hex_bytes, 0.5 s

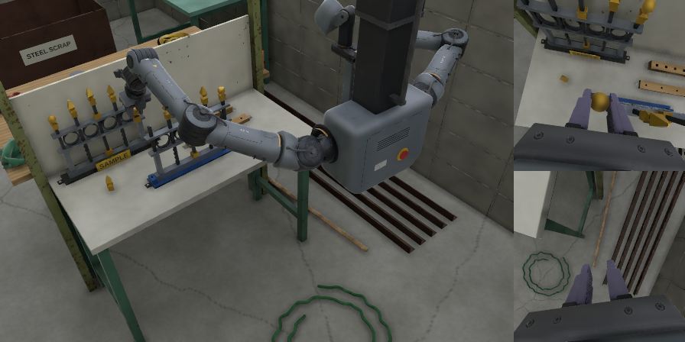R 371 1125 1801, -23 97 11, 42 0 91, 27. L -480 928 1397, -29 88 38, 80 1 60, 29. Base. Camera 1260, -3 66 75, 100 5 0

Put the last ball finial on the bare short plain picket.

800800800800800800B766FD956832800800800FEE800800800
